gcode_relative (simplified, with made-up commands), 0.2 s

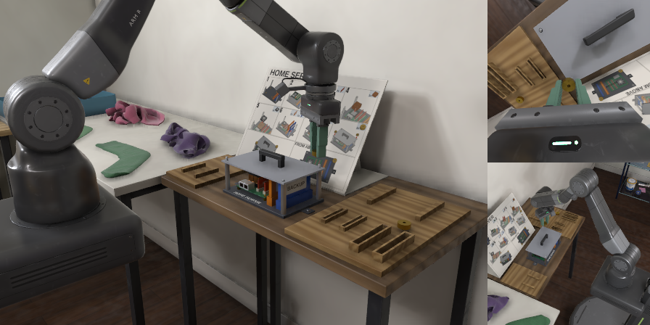R 608 -124 134, 0 0 -100, 37 93 0, 25. Base. Camera -114 -820 446, 56 76 -32, 80 -60 -2

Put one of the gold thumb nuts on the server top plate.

G91 G1 X6.1 Y4.3 Z-8.6 A-0.2 B-0.3 C2.4 S19.5
